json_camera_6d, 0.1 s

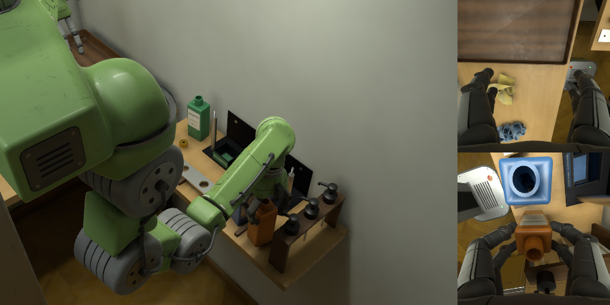R 87 144 1240, -5 71 71, 86 -33 39, 50, tips 18 -33 147, 18 33 146, -18 33 146, -18 -33 146. L -491 -325 1464, -5 71 70, 69 54 -49, 126, tips 18 74 147, 18 -74 147, -18 -74 147, -18 74 147. Base. Camera 1089, 5 -71 -71
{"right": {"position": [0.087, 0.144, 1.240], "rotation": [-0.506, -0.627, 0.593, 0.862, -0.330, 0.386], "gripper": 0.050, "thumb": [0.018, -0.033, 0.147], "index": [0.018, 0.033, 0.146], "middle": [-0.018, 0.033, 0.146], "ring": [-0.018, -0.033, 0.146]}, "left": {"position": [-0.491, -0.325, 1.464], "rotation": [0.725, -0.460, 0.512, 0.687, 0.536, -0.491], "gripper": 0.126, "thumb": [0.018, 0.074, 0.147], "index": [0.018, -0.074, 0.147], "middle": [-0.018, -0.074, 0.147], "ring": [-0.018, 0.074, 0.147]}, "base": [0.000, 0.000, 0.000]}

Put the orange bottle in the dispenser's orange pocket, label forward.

{"right": {"position": [0.088, 0.142, 1.239], "rotation": [-0.506, -0.627, 0.593, 0.862, -0.330, 0.386], "gripper": 0.035, "thumb": [0.018, -0.010, 0.139], "index": [0.018, 0.000, 0.135], "middle": [-0.018, 0.000, 0.135], "ring": [-0.018, 0.000, 0.135]}, "left": {"position": [-0.491, -0.325, 1.464], "rotation": [0.725, -0.461, 0.512, 0.687, 0.536, -0.491], "gripper": 0.126, "thumb": [0.018, 0.074, 0.147], "index": [0.018, -0.074, 0.147], "middle": [-0.018, -0.074, 0.147], "ring": [-0.018, 0.074, 0.147]}, "base": [0.000, 0.000, 0.000]}
